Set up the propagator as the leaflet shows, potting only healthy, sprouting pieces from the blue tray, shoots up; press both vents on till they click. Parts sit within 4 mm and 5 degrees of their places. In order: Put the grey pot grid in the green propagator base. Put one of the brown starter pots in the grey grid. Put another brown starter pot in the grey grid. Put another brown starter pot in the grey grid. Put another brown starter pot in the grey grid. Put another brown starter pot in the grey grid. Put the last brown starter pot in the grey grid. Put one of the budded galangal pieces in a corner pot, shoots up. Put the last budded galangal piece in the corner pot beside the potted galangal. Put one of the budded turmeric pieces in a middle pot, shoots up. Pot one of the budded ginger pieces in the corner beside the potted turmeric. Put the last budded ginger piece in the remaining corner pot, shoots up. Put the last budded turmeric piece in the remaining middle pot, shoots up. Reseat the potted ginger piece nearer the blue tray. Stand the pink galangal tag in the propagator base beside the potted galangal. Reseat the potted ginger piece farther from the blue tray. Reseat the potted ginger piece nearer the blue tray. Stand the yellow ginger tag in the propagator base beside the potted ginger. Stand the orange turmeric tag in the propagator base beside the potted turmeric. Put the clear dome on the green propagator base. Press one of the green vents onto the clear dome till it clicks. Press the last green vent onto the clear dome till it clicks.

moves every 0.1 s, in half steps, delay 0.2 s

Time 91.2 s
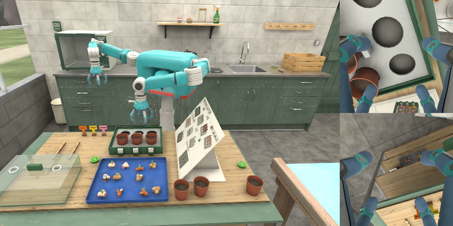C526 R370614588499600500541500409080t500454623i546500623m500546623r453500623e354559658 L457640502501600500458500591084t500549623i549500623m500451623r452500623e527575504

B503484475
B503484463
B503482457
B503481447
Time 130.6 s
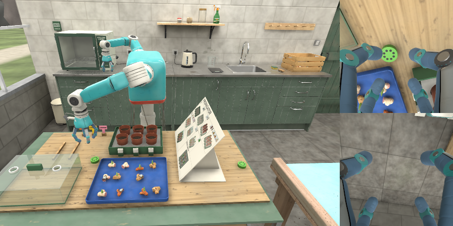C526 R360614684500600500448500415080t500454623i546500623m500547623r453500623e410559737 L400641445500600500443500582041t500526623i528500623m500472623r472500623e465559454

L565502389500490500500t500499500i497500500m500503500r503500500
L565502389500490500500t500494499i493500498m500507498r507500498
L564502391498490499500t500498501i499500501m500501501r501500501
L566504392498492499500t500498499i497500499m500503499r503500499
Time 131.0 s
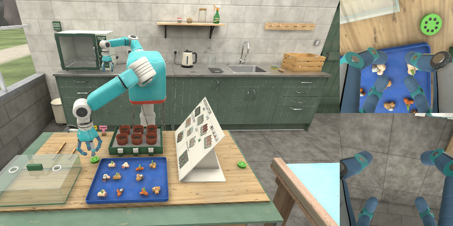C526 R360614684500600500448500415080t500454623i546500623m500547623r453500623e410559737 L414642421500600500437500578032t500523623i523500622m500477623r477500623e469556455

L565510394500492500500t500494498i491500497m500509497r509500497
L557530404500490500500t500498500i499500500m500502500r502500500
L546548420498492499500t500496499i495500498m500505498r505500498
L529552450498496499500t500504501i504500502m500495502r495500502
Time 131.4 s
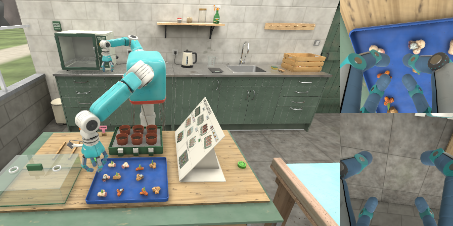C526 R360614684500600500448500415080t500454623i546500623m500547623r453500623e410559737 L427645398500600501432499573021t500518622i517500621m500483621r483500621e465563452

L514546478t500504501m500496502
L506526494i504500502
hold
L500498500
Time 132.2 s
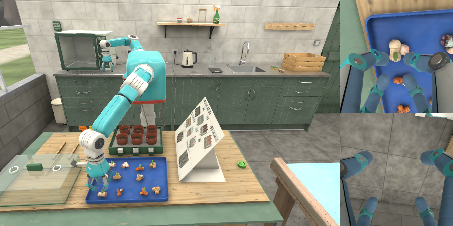C526 R360614684500600500448500415080t500454623i546500623m500547623r453500623e410559737 L431655391500600500430500572029t500521623i521500623m500479623r479500623e460572450

L498536499t500495500i496500500m500505500r504500500
L498526499t500495500i496500500m500505500r504500500
L502514501t500495500i495500500m500506500r504500500
Lt500495500i495500500m500506500r504500500
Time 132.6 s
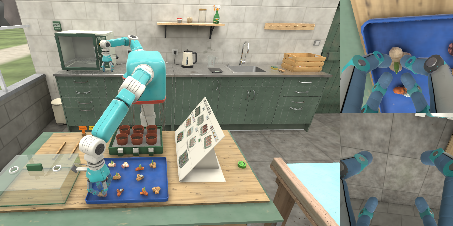C526 R360614684500600500448500415080t500454623i546500623m500547623r453500623e410559737 L431663391500600500430500571016t500515623i516500623m500485623r483500623e457577450

Lt500495500i495500500m500506499r504500500
Lt500495500i495500500m500506499r504500500
Lt500495500i495500500m500501500r505500500
Lt500501500i495500500r505500500
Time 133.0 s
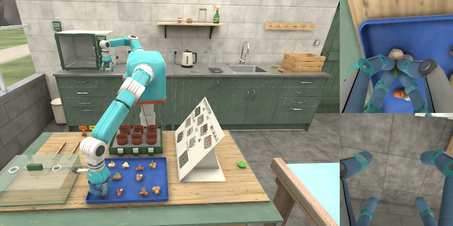C526 R360614684500600500448500415080t500454623i546500623m500547623r453500623e410559737 L431663391500600500430500571005t500510623i511500623m500490623r487500623e457577450

Lt500501499i494500500r505500500
Lt500499499i498500499m500502499r502500500
Lt500494498i494500496m500507497r505500497
hold
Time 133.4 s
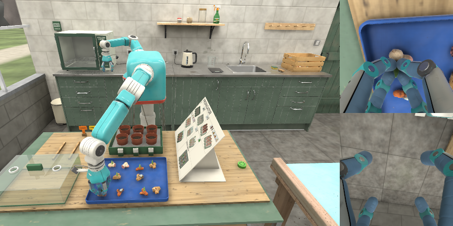C526 R360614684500600500448500415080t500454623i546500623m500547623r453500623e410559737 L431663391500600500430500571005t500509623i509500624m500490624r490500624e457577450

hold
Lm500506497
L498486508
L493462521
L485448544
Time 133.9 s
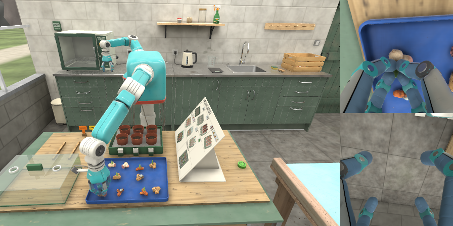C526 R360614684500600500448500415080t500454623i546500623m500547623r453500623e410559737 L430662392500600500430500571004t500508624i508500623m500491624r491500623e457576450

L472450576
L464456596
L461462604
L464468603
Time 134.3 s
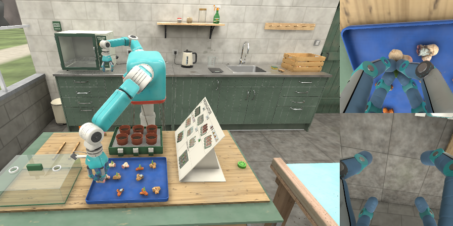C526 R360614684500600500448500415080t500454623i546500623m500547623r453500623e410559737 L425652406500600499430500571004t500508624i508500623m500491624r491500623e466562453

L465470597
L471476578
L480482557
L488488534
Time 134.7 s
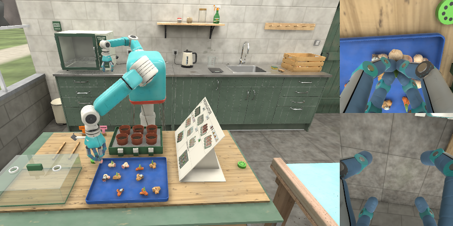C526 R360614685500600500448500415080t500454623i546500623m500547623r453500623e410559737 L417646427500600499430501571004t500508624i508500623m500491624r491500623e471555456

Lt500495498i495500498
L501498503
hold
hold
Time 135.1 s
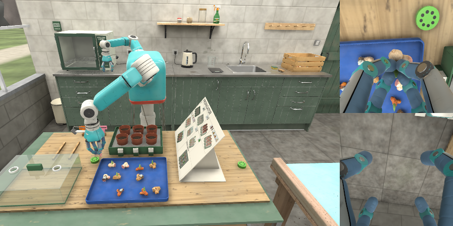C526 R360614684500600500448500415080t500454623i546500623m500547623r453500623e410559737 L416645431500600500430500571003t500508624i508500624m500491624r491500623e472554457

B498500499
B491500498
B481500495
B471500491
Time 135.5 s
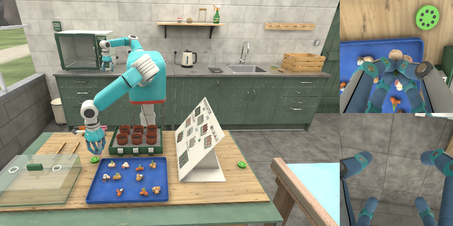C526 R361614685500600500448500415080t500454623i546500623m500547623r453500623e412559737 L417645432501600500430500571003t500508624i508500624m500491624r491500623e474554457

L506496501499500502500 B463501487
L504496500 B454501483
B447501483
B441500481
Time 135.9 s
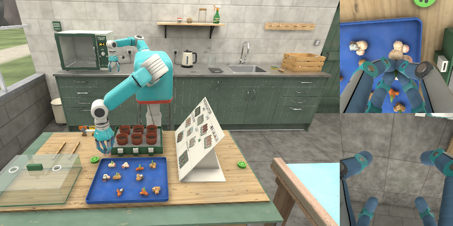C526 R379614689500600500446500416080t500454623i546500623m500547623r453500623e431559740 L429645434500600500431500573003t500508624i508500624m500491624r491500623e486554458

B436500479
L502496501 B434501476
B433501475
B432501475
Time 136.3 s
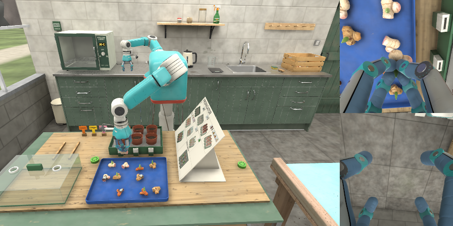C526 R411614695500600500442500418080t500454623i546500623m500547623r453500623e464559744 L450645439500600500434500575003t500508624i508500624m500491624r491500623e508554460

R502498501 B435501475
B439500476
B445500477
Lt500495497i495499497m500507496r504499498 B451501476
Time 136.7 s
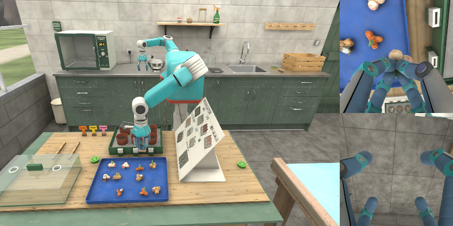C526 R443614700499600500439500421080t500454623i546500623m500547623r453500623e498559747 L472645442500600500438500578003t500508624i508500624m500491624r491500623e530554462

L497500501 B459501478
R498498499 B468501482
R496498498 L501500498 B477501486
B487501489
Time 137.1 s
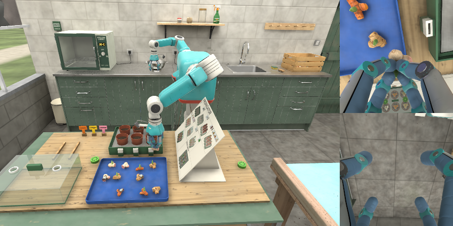C526 R466614704499600500436500423080t500454623i546500623m500547623r453500623e522559749 L484645445500600500441500580003t500508623i508500623m500491623r491500623e543554462

hold
hold
L496498500
hold
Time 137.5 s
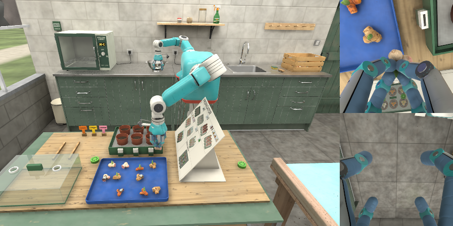C526 R470614706500600500435500424080t500454623i546500623m500547623r453500623e528559749 L484645447500600500442500582003t500508623i508500623m500491623r491500623e544554463

hold
hold
hold
hold
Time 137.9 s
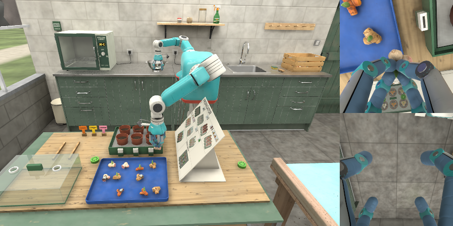C526 R470614706500600500434500424080t500454623i546500623m500547623r453500623e528559749 L484645447500600500442500582003t500508623i508500623m500491623r491500623e544554463

hold
hold
L491492525500494500500 B500500500
L480484553500488500500
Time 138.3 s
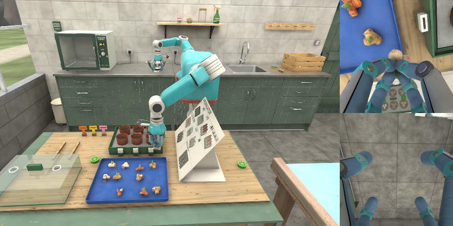C526 R470614706500600500434500424080t500454623i546500623m500547623r453500623e528559749 L484645447500600500442500582003t500508623i508500623m500491623r491500623e543554463

L473476579500482500500
L471474591500478500500
L469482590500478500500
L471492582502482501500
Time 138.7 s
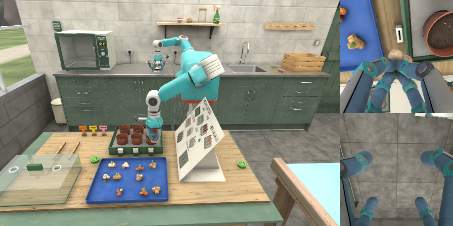C526 R470614706500600500434500424080t500454623i546500623m500547623r453500623e528559749 L479641462500600499432500574003t500508623i508500623m500491623r491500623e542554463

L481506556502486501500
L491518529
L499516511501496498500
L501504503
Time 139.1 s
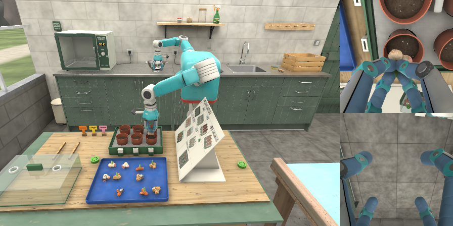C526 R470614706500600500434500424080t500454623i546500623m500547623r453500623e528559749 L474642475500600500425500566003t500508623i508500623m500491623r491500623e538557461

L500498500500500500500
hold
L501500498
L500516500501500503500
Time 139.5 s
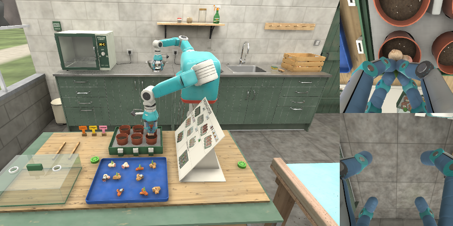C526 R470614706500600500434500424080t500454623i546500623m500547623r453500623e528559749 L474643476500600500425500566003t500508623i508500623m500491623r491500623e537558461

L501532503500502504500
L501530503
L502522501
L500510500
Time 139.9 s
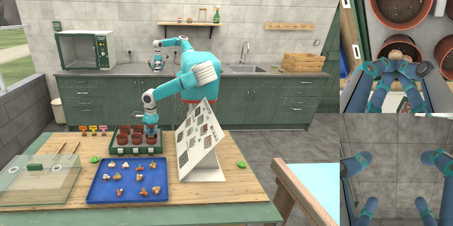C526 R470614706500600500434500424080t500454623i546500623m500547623r453500623e528559749 L474649476498600500425499567003t500508623i508500623m500491623r491500623e536560461

L500502500
hold
hold
Lt500498499i498500499m500503499r502499499
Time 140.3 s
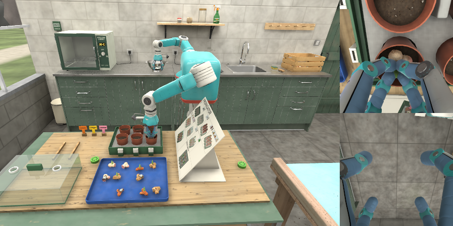C526 R470614706500600500434500424080t500454623i546500623m500547623r453500623e528559749 L474650476498600500425499567003t500508623i508500623m500491623r490500623e535561460

L500498500t500501500i500500501m500500501r501500500
Lt500502500i502500500m500498500r498500500
L501494498t500503500i503500500m500497500r497500500
L501482498t500504499i504500499m500496499r496500499
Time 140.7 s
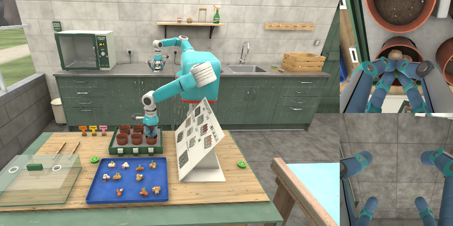C526 R470614706500600500434500424080t500454623i546500623m500547623r453500623e528559749 L474650476498600500425499567005t500509624i509500624m500490624r490500624e535561460

L498468499t500508500i508500500m500492500r492500500
L491452491499502502500t500511500i511500500m500490500r490500500
L477446476
L449472452499502502500r495500500
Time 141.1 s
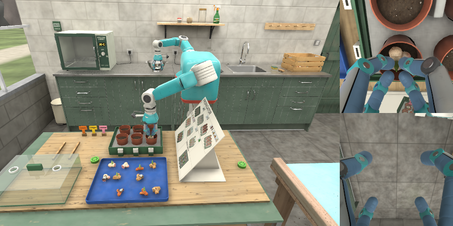C526 R470614706500600500434500424080t500454623i546500623m500547623r453500623e528559749 L473644475498600500426498567020t500517623i516500623m500484623r483500623e537558461

L422504430499504502500
L414526419498504499500
L412534418497504501500
L414536419496506503500e418562508
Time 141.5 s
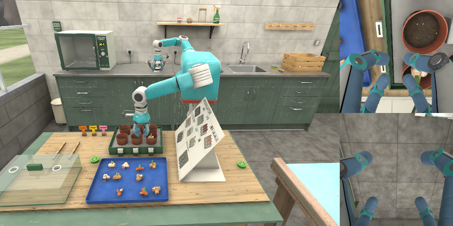C526 R470614705500600500434500424080t500454623i546500623m500547623r453500623e528559749 L458643461497600499427498569030t500522623i522500623m500479623r478500623e528566460

L415536422
L423534428496504503500
L432530436496504503500
L445522447
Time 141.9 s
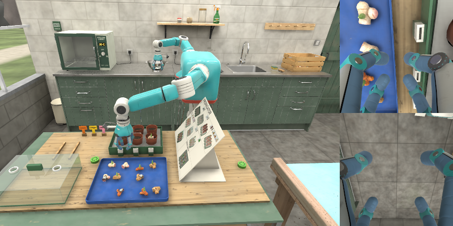C526 R470614706500600500434500424080t500454623i546500623m500547623r453500623e528559749 L440651444496600499430498571030t500522623i522500623m500478623r478500623e509580463

L458516461497502501500
L475510475
hold
L499498497497500501500
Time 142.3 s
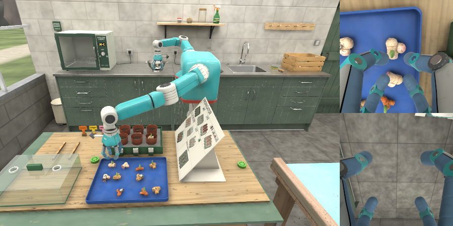C526 R470614706500600500434500424080t500454623i546500623m500547623r453500623e528559749 L430655435496600498431499572030t500522623i522500623m500478623r478500623e494589473

hold
Lt500499500i499500500m500501500r501500500
L503510499t500495500i495500500m500505500r505500500
L501528498498498499500
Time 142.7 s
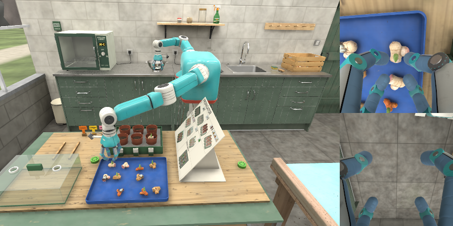C526 R470614706500600500434500424080t500454623i546500623m500547623r453500623e528559749 L430655435496600497431499572030t500522623i522500623m500478623r478500623e493589473

L501534498497496501500t500495500i494500500m500505500r505500500
L501528498t500495500i494500500m500506500r505500500
L501518498500498500500t500495500i494500500m500506500r505500500
Lt500495500i494500500m500506500r505500500
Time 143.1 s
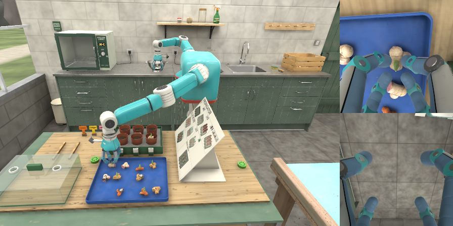C526 R470614706500600500434500424080t500454623i546500623m500547623r453500623e528559749 L430662435496600496429500571018t500516623i516500624m500484623r484500623e492593474

Lt500495500i494500500m500506500r505500500
Lt500495500i494500500m500506500r505500500
L503498499t500495500i494500500m500506500r506500500
Lt500497499i493500499m500507499r506500499
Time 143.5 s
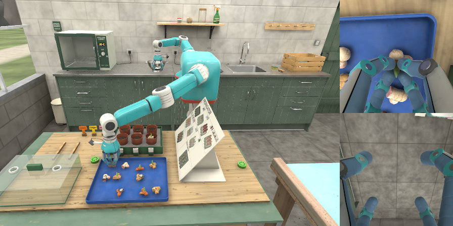C526 R470614706500600500434500424080t500454623i546500623m500547623r453500623e528559749 L430663434496600496429500570006t500510624i509500624m500490624r489500624e491594476

Lt500497498i495500497m500505497r504500498
Lt500495497i493500495m500508495r506500496
Lm500507495
hold
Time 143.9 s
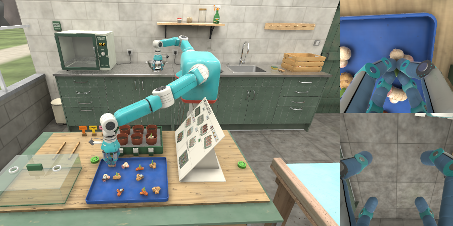C526 R470614706500600500434500424080t500454623i546500623m500547623r453500623e528559749 L430663434496600496429500570004t500509624i508500624m500492624r490500624e491594475

Lt500496498i494500497
L504478502
L504446505
L512426516
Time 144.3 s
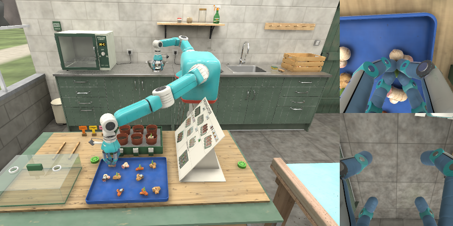C526 R470614706500600500434500424080t500454623i546500623m500547623r453500623e528559749 L430662435496600496429500571004t500509624i508500624m500492624r490500623e492593474

L525422534500498500500
L535426549
L546442566502498501500
L554458582502498501500
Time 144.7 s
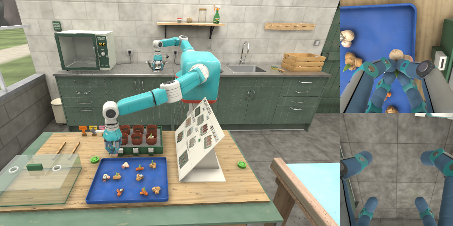C526 R470614706500600500434500424080t500454623i546500623m500547623r453500623e528559749 L434646441496600495428501570004t500509624i508500624m500492624r490500623e504580466

L561472593
L568484601501498498500
L569490604
L569492604503498499500
